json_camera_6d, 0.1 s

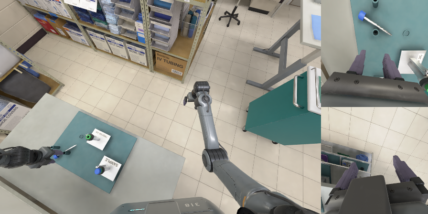R 223 -30 834, 0 36 93, 100 -7 3, 94. L -617 294 688, -3 38 93, 58 -75 32, 46. Base. Camera 908, 0 -36 -93
{"right": {"position": [0.223, -0.030, 0.834], "rotation": [-0.074, -0.930, 0.361, 0.997, -0.069, 0.027], "gripper": 0.094}, "left": {"position": [-0.617, 0.294, 0.688], "rotation": [-0.814, -0.546, 0.200, 0.581, -0.748, 0.321], "gripper": 0.046}, "base": [0.000, 0.000, 0.000]}

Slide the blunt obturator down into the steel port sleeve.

{"right": {"position": [0.224, -0.030, 0.834], "rotation": [-0.074, -0.930, 0.361, 0.997, -0.069, 0.027], "gripper": 0.094}, "left": {"position": [-0.648, 0.301, 0.703], "rotation": [-0.945, -0.313, 0.096, 0.326, -0.870, 0.370], "gripper": 0.046}, "base": [0.000, 0.000, 0.000]}
